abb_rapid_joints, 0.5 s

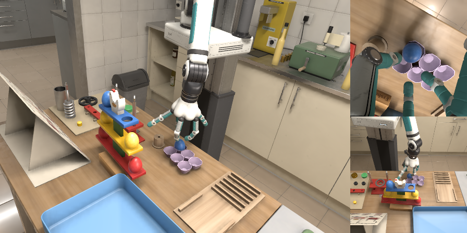R joints -53 47 109 -12 26 -8, 367 369 96, 6 -8 -100, 31 95 -6, 45, tips 0 -30 147, 112 -37 129, 18 24 147, -19 25 147, -112 -37 130. Torso joints 880. Base. Camera 876 994 657, -52 -68 -52, -83 56 9
MoveAbsJ [-52.9,46.6,109.4,-11.9,26.0,-8.1], vmax, fine, tool0;
g_MoveTo 45.3;
Set_thumb [0.0,-30.4,146.7];
Set_index [112.4,-36.5,129.1];
Set_middle [17.7,24.4,147.1];
Set_ring [-18.6,25.2,146.8];
Set_little [-112.4,-36.6,129.6];
Set_torso [879.6];
Set_base [0.0,0.0,0.0];

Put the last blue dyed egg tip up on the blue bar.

MoveAbsJ [-53.7,52.0,107.9,-14.0,22.1,-7.2], vmax, fine, tool0;
g_MoveTo 45.8;
Set_thumb [0.0,-30.0,146.7];
Set_index [112.5,-36.6,129.0];
Set_middle [17.8,24.6,147.0];
Set_ring [-19.4,25.8,146.8];
Set_little [-112.0,-36.6,130.3];
Set_base [-0.2,0.2,0.0];
